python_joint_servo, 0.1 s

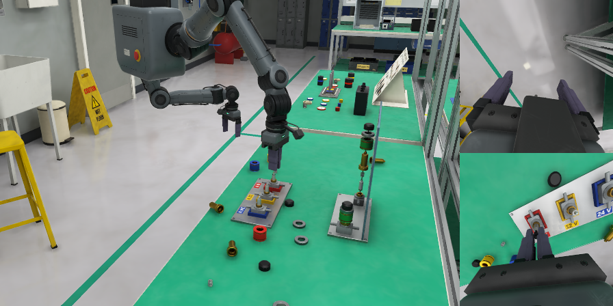R joints 21 128 -92 105 -21 22 -26, 50 -702 892, 0 0 -100, -96 -30 0, 11. L joints 12 -6 -24 82 -6 -95 31, 461 41 704, 0 0 -100, 0 -100 0, 94. Torso joints 393. Base. Camera -853 -1607 1468, 57 72 -39, 78 -62 0
right.servo_j([0.360, 2.234, -1.599, 1.825, -0.364, 0.379, -0.459])
right.gripper.move(0.011)
left.servo_j([0.203, -0.102, -0.417, 1.432, -0.113, -1.659, 0.540])
left.gripper.move(0.094)
torso.move(0.393)
base.move(0.000, 0.000, 0.000)

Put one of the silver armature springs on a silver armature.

right.servo_j([0.361, 2.230, -1.601, 1.825, -0.362, 0.373, -0.458])
right.gripper.move(0.000)
